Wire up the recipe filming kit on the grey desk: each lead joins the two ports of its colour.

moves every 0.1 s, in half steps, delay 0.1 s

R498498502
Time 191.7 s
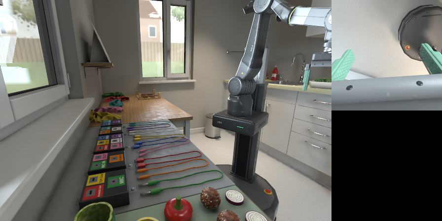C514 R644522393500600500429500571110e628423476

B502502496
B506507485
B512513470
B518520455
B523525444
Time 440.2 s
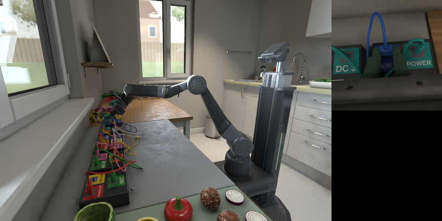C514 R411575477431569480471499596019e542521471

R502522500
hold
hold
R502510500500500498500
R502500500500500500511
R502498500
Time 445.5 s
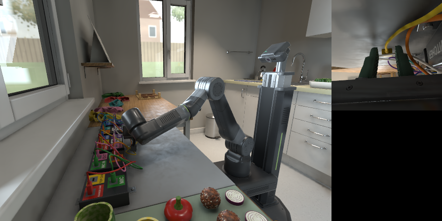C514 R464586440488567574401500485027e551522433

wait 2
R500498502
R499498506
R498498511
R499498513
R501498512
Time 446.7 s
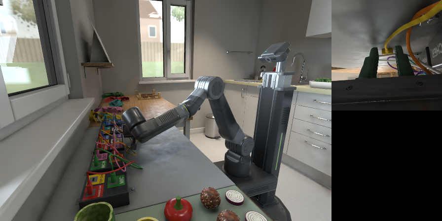C514 R463586444488567574401500484027e551521435

R501500512
R499500513
R499498513
R500498510
R502500508
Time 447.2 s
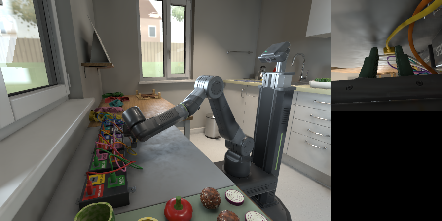C514 R463586447488567574401500484027e551521436

R501500506
hold
hold
hold
R498500500500494500500
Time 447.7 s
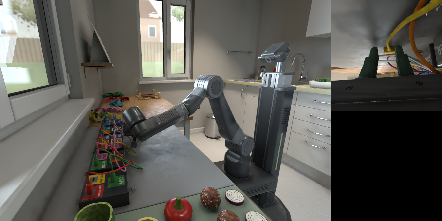C514 R463586448488567574401500484027e551521437

R494500499500488498500
R495500503498490498500
R498500509498496500500
R499498513
R499498513
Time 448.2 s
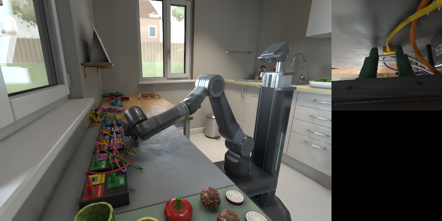C514 R462586448484567572402500478027e552519438

R499500513
R499500515
R499500515
R501500514
R500500508
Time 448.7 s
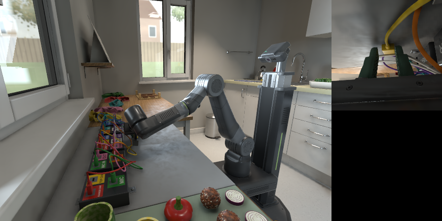C514 R461586452484567572402500478027e552519439

hold
hold
R502498502
hold
R500500502
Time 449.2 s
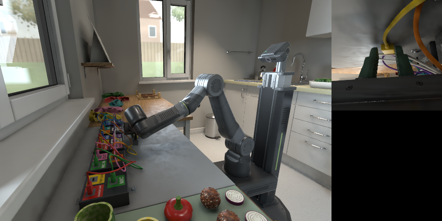C514 R461586452484567572402500478027e552519439

R500502500
R500504500
R500502500500500500473
hold
hold
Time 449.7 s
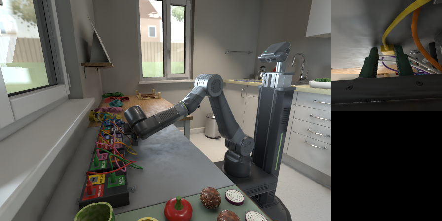C514 R460587452484567572402500478019e551519439

R502500502
hold
hold
R504498491
R511496477
R523486456
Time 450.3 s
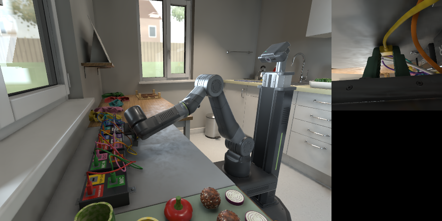C514 R461587449484567572402500478019e552519438

R537474443500500502500
R553454435498502509500
R568436438495504515500
R569426442489506525500
R559428442485508536500
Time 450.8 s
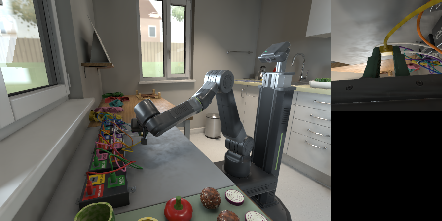C514 R476574433477568570403488480019e566513436

R550432438482510541500
R542436431480510541500
R537442424476512538500
R530446420474512539500
R522452413469512537500
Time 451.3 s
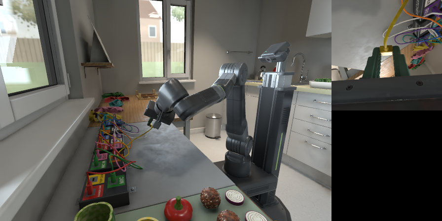C514 R487557414458569560413450497019e580507438

R515456411467510536500
R509458410465510534500
R501462410462512533500
R489468410457514530500
R477474413455514528500
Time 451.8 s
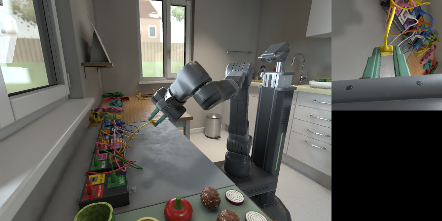C514 R488547388442571541434430528019e583508432

R464478420452514525500
R455484424450512523500
R442492431449514519500
R433500437448514513500
R424506445445514510500
